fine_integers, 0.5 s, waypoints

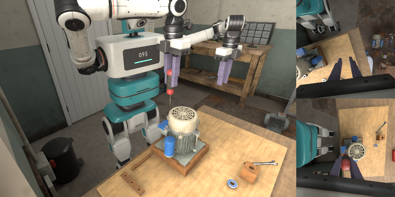R 367 -15 337, 0 0 -100, 100 -4 0, 29. L 400 289 270, 0 0 -100, 0 100 0, 30. Base. Camera 808 -420 597, -73 49 -49, 57 82 -2
36666,-1504,33681,-22599,-21769,35,2864,39998,28876,26957,-67,-31395,-22,2968,0,0,0

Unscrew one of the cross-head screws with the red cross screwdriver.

36861,-1512,33724,-30510,-7515,-11,33,39954,28823,26982,-68,-31401,-21,2968,-28,4,2
